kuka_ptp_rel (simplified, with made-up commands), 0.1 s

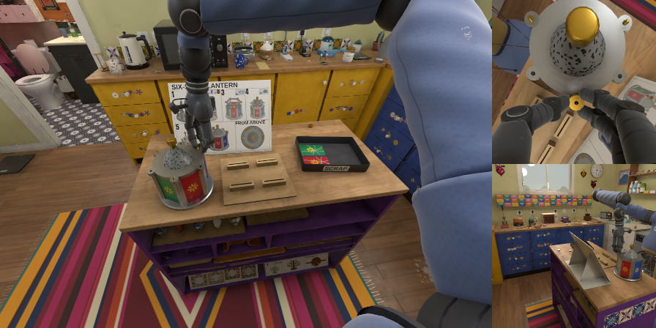R joints 113 23 -98 109 -78 24 153, 666 34 168, -5 10 -99, 90 43 0, 12, tips 0 -17 176, 15 17 178, -15 16 177. Torso joints 573. Camera 138 -19 554, 72 -13 -68, -18 -98 0

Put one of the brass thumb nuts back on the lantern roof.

PTP_REL {A1 0.86, A2 -0.13, A3 -0.92, A4 0.04, A5 0.90, A6 0.53, A7 0.18}
GRIP(0.0)
SET_thumb({thumb_x 0.0, thumb_y -3.5, thumb_z 1.0})
SET_index({index_x 0.0, index_y 3.0, index_z 1.0})
SET_middle({middle_x 0.0, middle_y 1.6, middle_z 0.5})
SET_torso({t1 -1.2})
